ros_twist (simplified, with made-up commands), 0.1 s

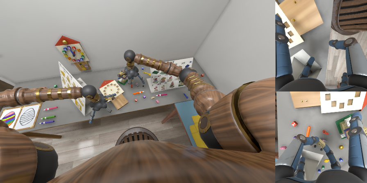R 628 -49 141, -1 1 -100, 93 -38 -1, 26, tips 0 -23 178, 127 0 172, 1 22 178, -115 0 177. L 414 221 103, 0 0 -100, -68 -73 0, 80, tips 0 49 179, 143 0 160, 0 -50 179, -146 0 158. Base. Camera 102 -10 857, 48 -9 -87, -18 -98 0

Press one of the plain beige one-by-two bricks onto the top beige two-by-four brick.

right_twist: {linear: {x: 0.189, y: 0.129, z: 0.035}, angular: {x: 0.04, y: 0.02, z: -0.53}}
right_gripper: {position: 0.011}
right_thumb: {thumb_x: 0.000, thumb_y: 0.000, thumb_z: 0.000}
right_index: {index_x: 0.000, index_y: 0.000, index_z: 0.000}
right_middle: {middle_x: 0.000, middle_y: 0.000, middle_z: 0.000}
right_ring: {ring_x: 0.000, ring_y: 0.000, ring_z: 0.000}
left_twist: {linear: {x: 0.000, y: 0.000, z: 0.000}, angular: {x: 0.00, y: 0.00, z: 0.00}}
left_gripper: {position: 0.079}
left_thumb: {thumb_x: 0.000, thumb_y: 0.000, thumb_z: 0.000}
left_index: {index_x: 0.000, index_y: 0.000, index_z: 0.000}
left_middle: {middle_x: 0.000, middle_y: 0.000, middle_z: 0.000}
left_ring: {ring_x: 0.000, ring_y: 0.000, ring_z: 0.000}
cmd_vel: {linear: {x: 0.000, y: 0.000}, angular: {z: 0.00}}
